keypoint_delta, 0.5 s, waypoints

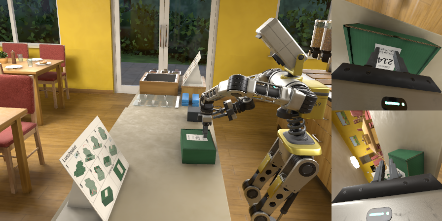R 304 597 1572, -91 41 9, 40 91 -6, 13. L 234 656 1435, 0 100 0, -3 0 -100, 40. Base. Camera 762, 1 34 94, 100 -3 0

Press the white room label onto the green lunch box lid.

R499500500 L500515500501500500500500500 B500500500
